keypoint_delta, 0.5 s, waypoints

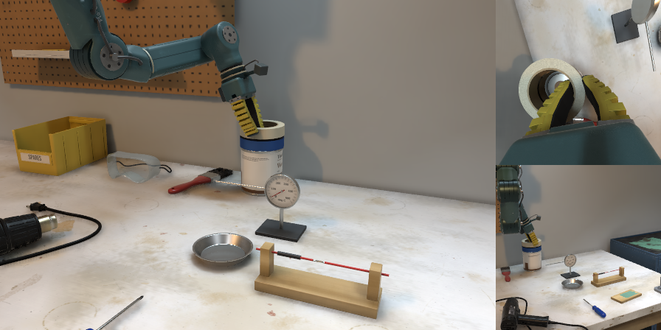R 18 235 1038, 35 92 -17, -40 -1 -91, 13. Base. Camera 398, 0 29 96, 100 0 0

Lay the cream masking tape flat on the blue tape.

R500506502497500492502500504
